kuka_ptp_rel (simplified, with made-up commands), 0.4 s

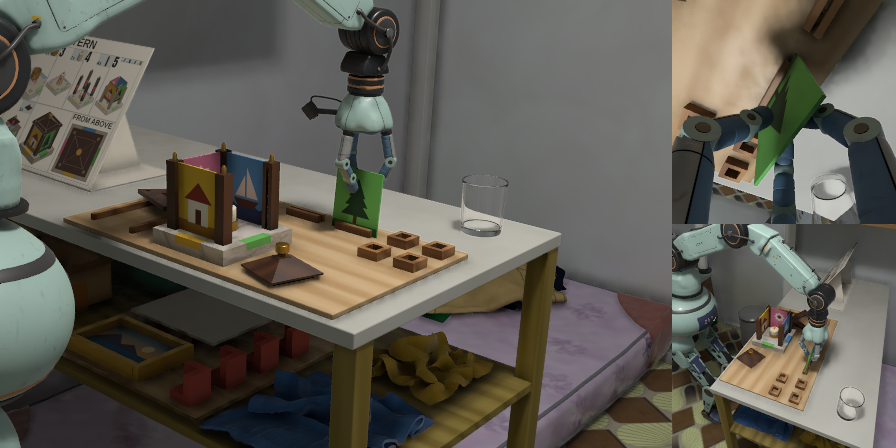R joints 9 52 63 1 58 -9, 620 -100 875, 0 0 -100, 100 -1 0, 21, tips 0 -19 146, 16 9 146, -16 9 147. Torso joints 274. Base. Camera -636 -1018 1298, 76 58 -30, 62 -78 4

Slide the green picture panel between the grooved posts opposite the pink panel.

PTP_REL {A1 -0.06, A2 2.20, A3 0.71, A4 0.04, A5 -2.92, A6 -0.03}
GRIP(10.7)
SET_thumb({thumb_x 0.0, thumb_y 6.7, thumb_z 0.1})
SET_index({index_x -5.3, index_y -3.3, index_z 0.1})
SET_middle({middle_x 5.8, middle_y -3.8, middle_z 0.1})
